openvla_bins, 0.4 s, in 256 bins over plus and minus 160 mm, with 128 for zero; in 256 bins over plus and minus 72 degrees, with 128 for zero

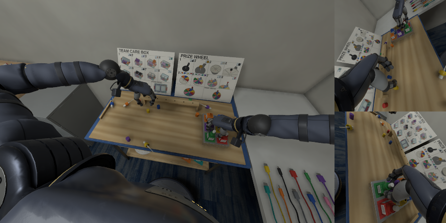R 238 108 574, 0 61 80, -64 -61 47, 30, tips 15 24 124, 24 69 126, 6 70 125, -10 40 66, -21 39 60. L -109 -42 577, 0 61 80, -98 17 -13, 33, tips 15 -23 124, 24 -71 125, 7 -71 125, -10 -40 66, -21 -39 60. Base. Head 23 53. Camera 625, 0 -61 -79

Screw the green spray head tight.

128 128 129 128 120 117 81 128 128 128 128 128 128 128 128 128 128 128 128 128 128 128 128 128 128 128 128 128 89 128 128 128 128 128 128 128 128 128 128 128 128 128 128 128 128 128 128 128 128
